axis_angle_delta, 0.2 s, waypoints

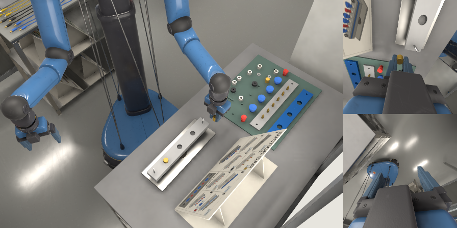R 445 -378 233, 0 0 -100, 0 -100 0, 94. L 458 285 113, 0 1 -100, -84 -54 0, 19. Base. Camera 1078 -38 1207, -53 12 -84, 27 96 -4

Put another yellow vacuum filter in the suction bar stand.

right position: 0.0 0.0 0.0
left position: 2.6 -4.7 0.0; rotation: -0.89 -0.46 0.01 0.4; gripper: 1.0
base: 0.0 0.0 0.0
